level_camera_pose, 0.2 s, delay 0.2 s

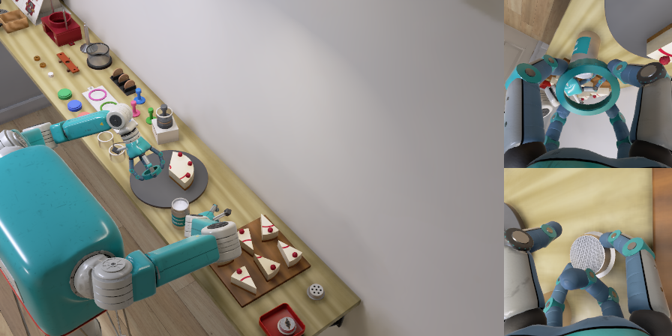R -35 1601 1266, 23 72 66, -24 70 -67, 13, tips 0 -44 123, 26 0 126, 0 -18 79, -27 0 126. L -246 1444 1348, 46 82 -34, -35 52 78, 60, tips 0 36 123, 36 0 123, 0 -37 123, -37 0 123. Camera 1626, 5 72 69, 100 -6 0
R491900567523572566476570433013t500500500i500500500m500500500r500500500 L438861587546582466465552578060t500500500i500500500m500500500r500500500

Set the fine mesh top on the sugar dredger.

R491888567523572566476570433014i487500496m500500501r512500497 L438861587546582466465552578045t500481494i467494486m500534485r534494486
